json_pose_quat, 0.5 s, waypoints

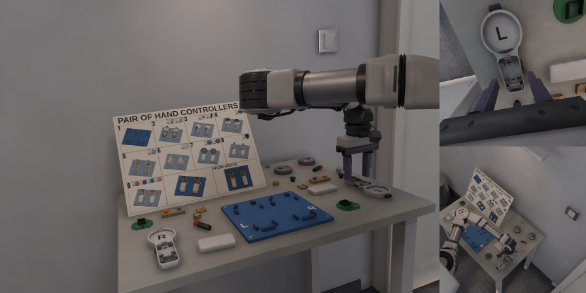R 634 -124 35, 0 0 -100, -1 100 0, 54. Base. Camera -54 492 361, 93 -28 -23, -31 -95 -9
{"arm": {"position": [0.634, -0.124, 0.035], "rotation": [0.002, -0.003, 1.000, 0.002], "gripper": 0.054}, "base": [0.000, 0.000, 0.000]}

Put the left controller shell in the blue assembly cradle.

{"arm": {"position": [0.633, -0.124, 0.015], "rotation": [0.002, -0.003, 1.000, 0.001], "gripper": 0.028}}
